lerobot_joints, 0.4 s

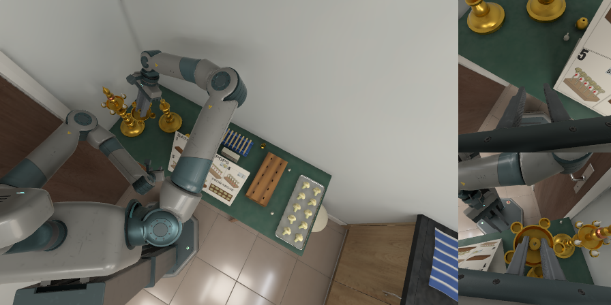R joints 113 30 -121 96 -39 63 97, 560 -78 373, -30 40 -87, 80 60 0, 24. L joints 73 -11 -125 118 41 -98 146, 370 -88 86, 50 4 -87, 8 -100 0, 39. Torso joints 855. Base. Camera 51 -370 1227, 33 -10 -94, -6 -99 9
{"right_j1.pos": 113.0, "right_j2.pos": 30.3, "right_j3.pos": -121.2, "right_j4.pos": 96.0, "right_j5.pos": -39.4, "right_j6.pos": 62.5, "right_j7.pos": 97.1, "right_grip.pos": 19, "left_j1.pos": 72.5, "left_j2.pos": -11.2, "left_j3.pos": -124.7, "left_j4.pos": 118.3, "left_j5.pos": 41.4, "left_j6.pos": -97.5, "left_j7.pos": 145.6, "left_grip.pos": 30, "t1.pos": 855.1, "forward.pos": 0.0, "left.pos": 0.0, "turn_left.pos": 0.0}

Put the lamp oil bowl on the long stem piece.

{"right_j1.pos": 117.3, "right_j2.pos": 33.4, "right_j3.pos": -125.2, "right_j4.pos": 96.6, "right_j5.pos": -38.9, "right_j6.pos": 54.5, "right_j7.pos": 112.2, "right_grip.pos": 1, "left_j1.pos": 72.5, "left_j2.pos": -11.2, "left_j3.pos": -124.7, "left_j4.pos": 118.3, "left_j5.pos": 41.3, "left_j6.pos": -97.5, "left_j7.pos": 145.7, "left_grip.pos": 30, "t1.pos": 855.2, "forward.pos": 0.0, "left.pos": 0.0, "turn_left.pos": 0.0}
